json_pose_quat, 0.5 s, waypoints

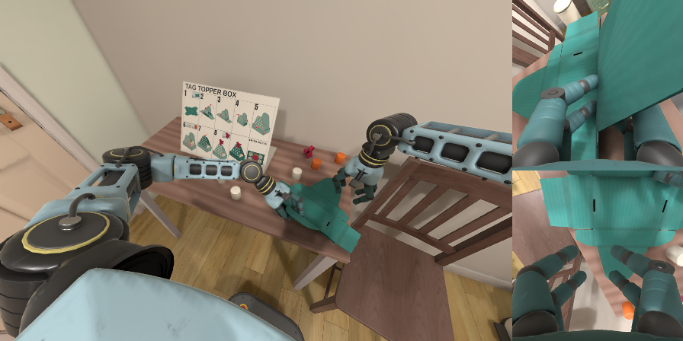R 526 -76 132, 0 0 -100, 26 97 0, 37, tips 19 -31 131, 19 23 130, -19 23 130, -19 -23 130. L 433 44 44, 6 -76 -64, -89 24 -38, 0, tips 19 7 130, 19 -5 130, -19 -6 131, -19 6 130. Base. Head 27 48. Camera 124 37 568, 59 31 -74, 46 -89 0
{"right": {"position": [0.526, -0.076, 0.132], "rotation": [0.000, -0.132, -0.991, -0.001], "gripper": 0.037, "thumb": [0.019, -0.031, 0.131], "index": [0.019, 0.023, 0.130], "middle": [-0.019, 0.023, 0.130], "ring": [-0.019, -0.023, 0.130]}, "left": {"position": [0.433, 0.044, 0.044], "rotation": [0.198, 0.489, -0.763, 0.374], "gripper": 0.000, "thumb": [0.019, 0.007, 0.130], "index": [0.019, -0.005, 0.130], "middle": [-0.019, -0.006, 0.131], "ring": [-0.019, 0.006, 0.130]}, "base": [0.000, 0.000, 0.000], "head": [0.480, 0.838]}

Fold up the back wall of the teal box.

{"right": {"position": [0.570, -0.074, 0.115], "rotation": [-0.013, -0.166, -0.980, -0.108], "gripper": 0.040, "thumb": [0.019, -0.028, 0.131], "index": [0.019, 0.028, 0.131], "middle": [-0.019, 0.028, 0.131], "ring": [-0.019, -0.028, 0.131]}, "left": {"position": [0.420, 0.051, 0.094], "rotation": [0.150, 0.492, -0.750, 0.416], "thumb": [0.019, -0.011, 0.119], "index": [0.019, 0.025, 0.111], "middle": [-0.019, 0.023, 0.111], "ring": [-0.019, -0.022, 0.112]}}
